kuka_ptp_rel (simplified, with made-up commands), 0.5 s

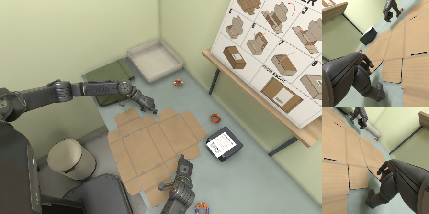R joints 35 33 -47 80 68 -42 -30, 578 -117 825, 13 16 -98, 62 76 21, 28, tips 13 12 91, 13 67 92, 5 37 62, -8 34 56, -18 33 51. L joints 31 40 -39 77 83 -45 -46, 575 214 824, 13 -16 -98, -63 75 -21, 29, tips 13 -11 90, 13 -67 91, 5 -37 62, -8 -34 56, -18 -32 50. Torso joints 762. Base. Camera 418 -267 1650, 23 49 -84, 89 -45 -2

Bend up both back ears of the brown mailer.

R: PTP_REL {A1 -0.42, A2 -2.06, A3 -0.39, A4 -4.31, A5 1.44, A6 1.91, A7 -3.77}
R: GRIP(28.1)
R: SET_ring({ring_x 0.0, ring_y 0.0, ring_z -1.1})
L: PTP_REL {A1 -0.38, A2 -2.37, A3 -0.02, A4 -4.09, A5 0.88, A6 1.09, A7 -3.81}
L: SET_little({little_x -0.2, little_y -1.1, little_z 0.1})
